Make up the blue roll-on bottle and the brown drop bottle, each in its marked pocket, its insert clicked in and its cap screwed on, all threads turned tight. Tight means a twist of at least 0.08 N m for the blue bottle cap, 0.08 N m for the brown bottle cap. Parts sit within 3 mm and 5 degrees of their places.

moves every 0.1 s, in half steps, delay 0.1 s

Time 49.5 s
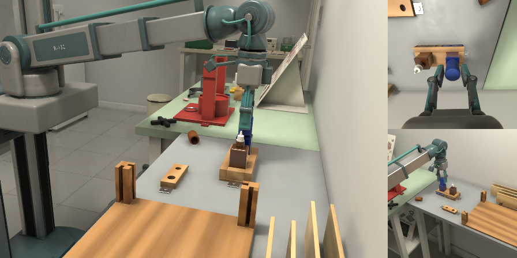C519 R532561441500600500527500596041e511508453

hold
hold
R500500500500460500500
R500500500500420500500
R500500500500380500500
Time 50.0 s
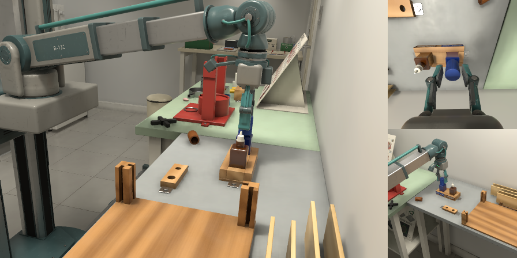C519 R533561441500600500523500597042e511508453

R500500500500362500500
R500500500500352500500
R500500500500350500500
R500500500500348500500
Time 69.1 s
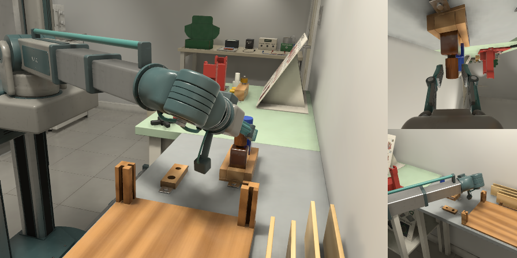C519 R527560421545554571415500553041e485531400

R502496502416442537500
R502496502419426527500
R502498502423414518500
R502498504426406508500
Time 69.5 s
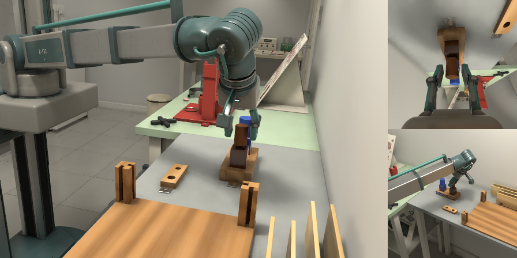C519 R527560422514590542404502528041e501513414

R500500504436394498500
R500498502449384491500
R498500502469374492500
R500500500486366495500
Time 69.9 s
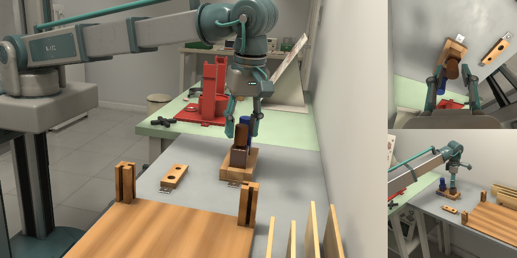C519 R527560422500600507405502469041e508508432

R500502500496362498500
R500500500500360500500
R500500500500358500500
R500500500500358500500
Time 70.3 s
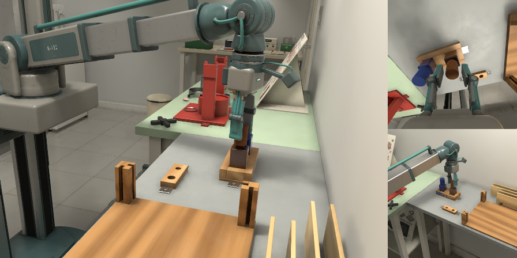C519 R527560422500600500456500410041e507507436

R500500500500358500500
R500500500500360500500
R500500500500360500500
R500502500500360500500
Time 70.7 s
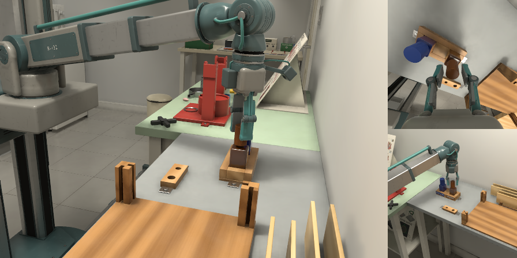C519 R527560422500600500536500407041e507507436

R500502500500360500500
R500500500500360500500
R500500500500358500500
R500500500500360500500
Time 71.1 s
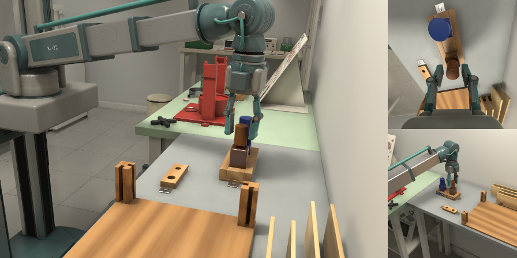C519 R527560422500600500593500462041e507508436

R500500500500364500500
R500500500500372500500
R500500500500398500500
R500500500500428500460
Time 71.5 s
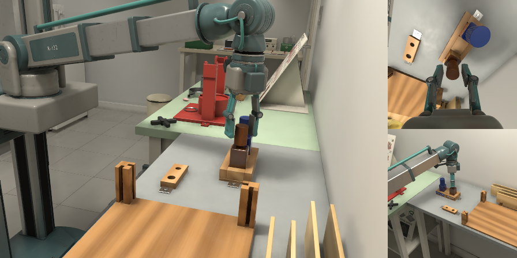C519 R527560422500600500592500540041e507508436

R500500500500460500500
hold
hold
hold
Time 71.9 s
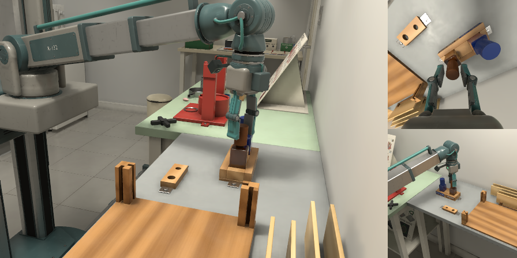C519 R527560422500600500574500567032e507508436

hold
R500500500500506500500
R500500500500538500500
R500500500500578500500
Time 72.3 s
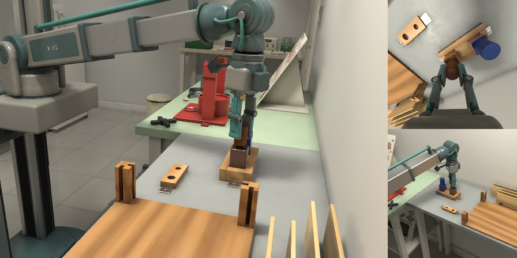C519 R527560422500600500574500567025e507508436

R502500500500616500500
R502500500500638500500
R502500500500646500500
R502500500500650500500
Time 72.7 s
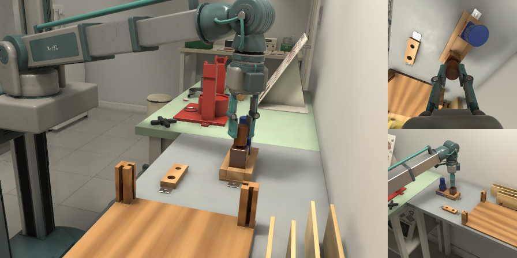C519 R527560422499600500599501517025e508508436

R500500500500652498500
R500500500500652498500
R500500500500652500500
R502500500500652500500
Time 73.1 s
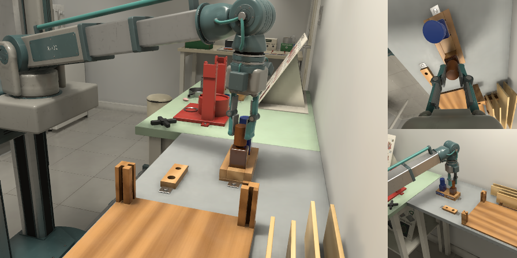C519 R527560422500600500576500435025e507508436

R502500500500652500500
R500500500498652500500
R500500500500652500500
R500500500500652500500
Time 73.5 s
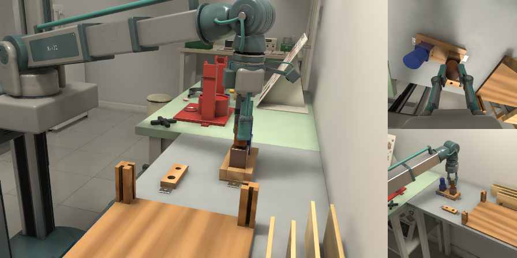C519 R527560422500600500498500400025e507508436

R500500498500652500500
R500500500500652500500
R500500500500652500500
R500502500500652500500
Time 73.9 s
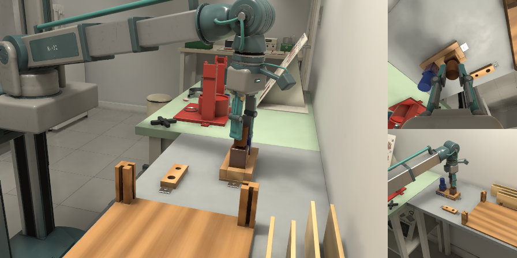C519 R527560422500600500421500438025e507508436

R500500500500652500500
R500500500500652500500
R500500500500652500500
R500500500500652500500
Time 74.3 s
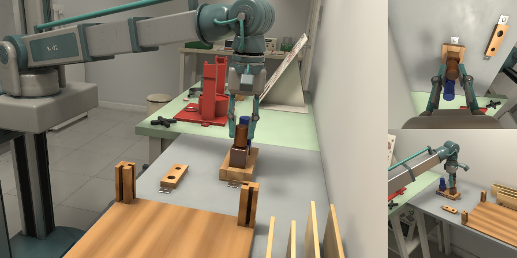C519 R527560422500600500402500522025e507508436

R500500500500652500500
R500500500500652500500
R500500500500652500500
R500500502500648500500
